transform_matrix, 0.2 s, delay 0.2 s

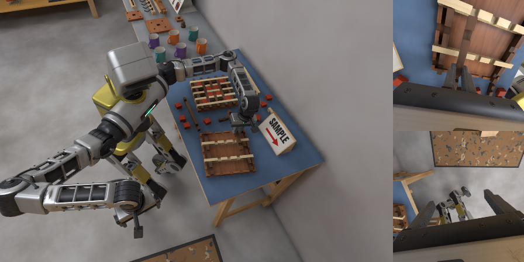R 314 -345 192, 0 0 -100, -50 -86 0, 110. L 448 205 84, -8 -6 -99, -78 -62 10, 13. Base. Camera 548 -437 983, -25 50 -83, 87 49 3
right matrix: 0.864 -0.503 -0.003 0.314 -0.503 -0.864 0.002 -0.345 -0.003 0.000 -1.000 0.192; gripper: 0.110
left matrix: 0.623 -0.778 -0.083 0.448 -0.782 -0.620 -0.060 0.205 -0.005 0.103 -0.995 0.084; gripper: 0.013
base: 0.000 0.000 0.000

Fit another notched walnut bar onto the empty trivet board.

right matrix: 0.864 -0.503 -0.003 0.314 -0.503 -0.864 0.003 -0.345 -0.004 0.000 -1.000 0.192
left matrix: 0.592 -0.796 -0.128 0.457 -0.806 -0.585 -0.095 0.120 0.000 0.160 -0.987 0.075; gripper: 0.000
